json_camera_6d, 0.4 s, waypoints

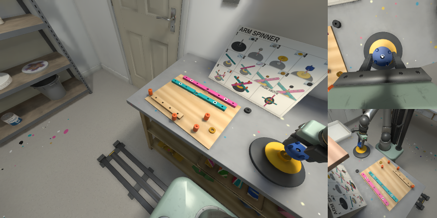R 422 128 382, 24 45 86, 61 62 -50, 55. Base. Camera 491, 0 -62 -78
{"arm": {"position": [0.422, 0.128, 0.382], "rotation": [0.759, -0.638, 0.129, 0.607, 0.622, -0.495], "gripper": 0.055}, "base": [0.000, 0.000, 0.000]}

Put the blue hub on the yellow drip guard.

{"arm": {"position": [0.422, 0.132, 0.386], "rotation": [0.759, -0.638, 0.129, 0.607, 0.622, -0.495], "gripper": 0.047}, "base": [0.000, 0.000, 0.000]}
